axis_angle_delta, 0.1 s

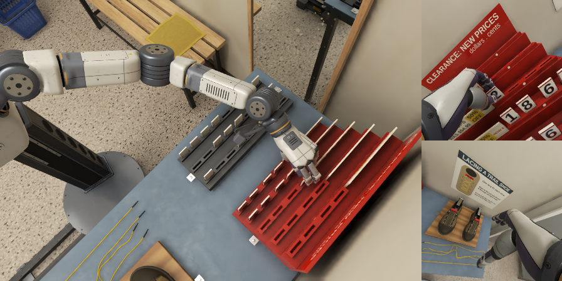R 498 6 506, 0 0 -100, 100 0 0, 96, tips 15 -12 123, 21 106 124, 4 106 125, -13 107 122, -28 104 102. L 605 678 148, 43 4 -90, -90 -4 -43, 18, tips 16 -44 123, 21 -77 126, 4 -77 127, -9 -33 67, -20 -33 62. Base. Camera 713 439 990, -37 10 -92, 55 82 -13

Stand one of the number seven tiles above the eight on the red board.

right position: 0.0 0.0 0.0
left position: -0.6 0.0 1.8; gripper: 1.8; thumb: 0.0 0.0 0.0; index: 0.0 0.0 0.0; middle: 0.0 0.1 -0.1; ring: 0.0 0.0 0.0; little: 0.1 -0.1 0.0
base: 0.0 0.0 0.0
